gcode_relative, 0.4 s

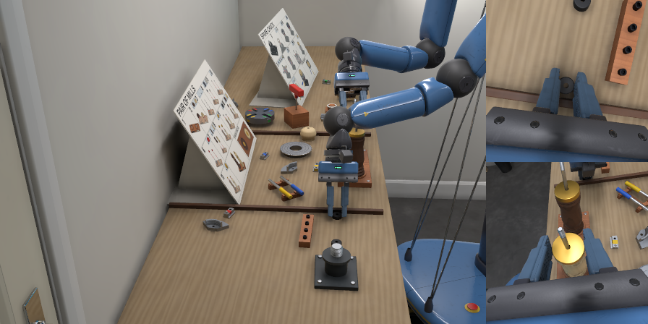R 483 21 974, 23 79 -57, 96 -28 0, 45. L 646 300 839, 18 47 -87, 93 -36 0, 23. Base. Camera 1161 1468 1614, -21 -87 -45, -97 25 -4

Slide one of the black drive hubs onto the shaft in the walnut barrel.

T1 G91 G1 X0.0 Y0.0 Z0.0 A0.0 B0.0 C0.0 S59.8
T2 G91 G1 X-7.4 Y-11.8 Z41.9 A0.1 B0.0 C-3.9 S12.7
